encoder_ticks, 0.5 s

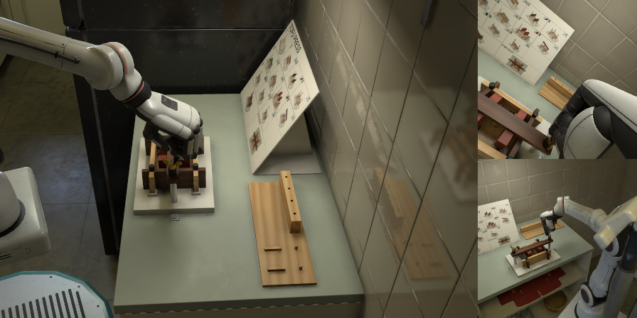R joints 27 -14 120 -4 45 -24, 510 -187 155, 0 0 -100, 94 -33 -1, 0, tips 29 63 114, 25 65 176, 9 62 106, -14 57 94, -32 55 85. Torso joints 404. Base. Camera 204 -1141 950, 34 70 -62, 91 -41 3
2357,1886,3408,1999,2557,1780,0,29,63,114,25,65,176,9,62,106,-14,57,94,-32,55,85,404,0,0,2048

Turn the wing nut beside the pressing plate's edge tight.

2419,1863,3428,2055,2567,1683,0,29,63,113,24,68,177,9,62,106,-14,57,94,-32,55,84,404,0,0,2048
